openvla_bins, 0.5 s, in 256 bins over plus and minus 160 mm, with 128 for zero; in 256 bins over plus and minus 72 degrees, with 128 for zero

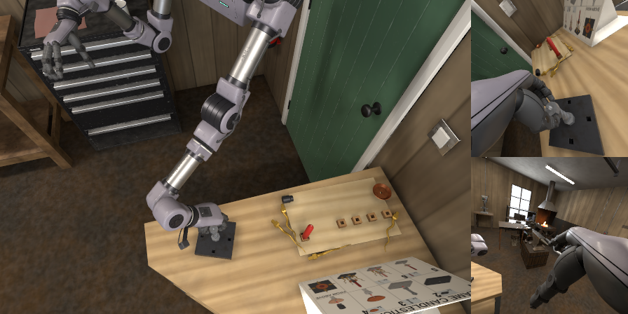R -474 -259 883, 21 88 43, -46 48 -75, 96, tips 15 -12 123, 26 105 124, 5 106 125, -16 106 122, -40 102 103. L -73 239 997, 2 52 86, -94 29 -16, 29, tips 15 -25 124, 22 -69 125, 5 -69 125, -11 -40 66, -27 -38 59. Base. Camera 1100, -1 -52 -85

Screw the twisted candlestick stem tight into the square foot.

128 128 128 128 128 128 255 128 128 128 128 128 128 128 128 128 128 128 128 128 128 128 128 128 128 128 128 128 18 131 100 116 127 143 123 128 141 122 128 128 126 128 128 125 128 128 128
